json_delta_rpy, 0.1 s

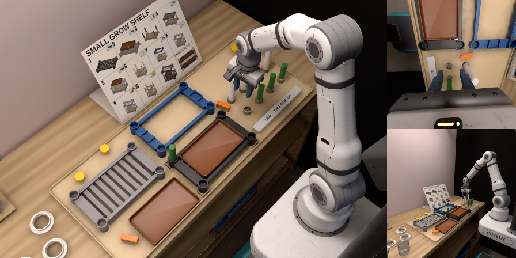R 492 -139 151, 0 0 -100, 100 9 1, 40. Base. Camera -27 625 1286, 39 -40 -83, -71 -70 0

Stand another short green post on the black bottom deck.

{"arm": {"position": {"x": -1.8, "y": -22.3, "z": -2.6}}}
